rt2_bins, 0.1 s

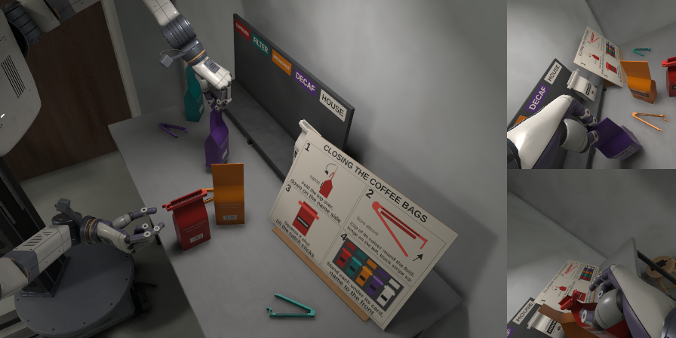R 489 -188 147, 83 55 8, 55 -84 0, 22, tips 15 21 125, 15 73 125, 7 44 74, -10 40 66, -21 40 59. L 610 142 250, 1 1 -100, -94 35 0, 0, tips 15 -39 124, 23 -51 126, 8 -50 125, -10 -42 57, -22 -41 52. Base. Camera 745 -743 891, -2 71 -71, 100 4 1

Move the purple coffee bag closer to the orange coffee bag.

0 128 128 128 128 128 128 196 128 128 128 128 128 128 128 128 128 128 128 128 128 128 128 128 125 122 129 128 130 255 128 128 128 128 128 128 128 128 128 128 128 128 128 128 128 128 128 128
